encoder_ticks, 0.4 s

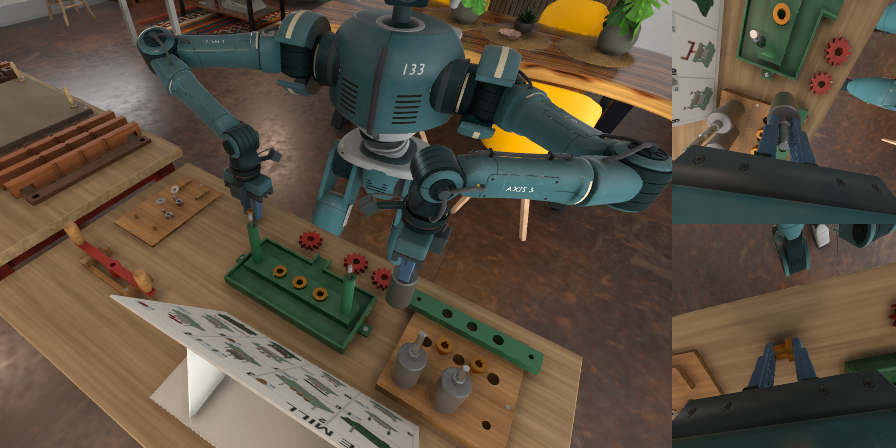R joints 92 66 -117 136 -108 72 -99, 298 -242 822, 0 0 -100, 16 99 0, 24. L joints 96 45 -90 109 95 -92 -28, 431 169 968, 1 0 -100, -100 5 -1, 16. Torso joints 358. Base. Camera 846 181 1475, -66 -24 -72, -38 92 5
3097,2804,713,3590,818,2864,920,24,3144,2556,1027,3292,3135,996,1730,16,358,0,0,2048

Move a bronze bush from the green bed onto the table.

3085,2798,709,3584,804,2858,924,0,3148,2555,1029,3291,3138,992,1731,0,359,0,0,2048
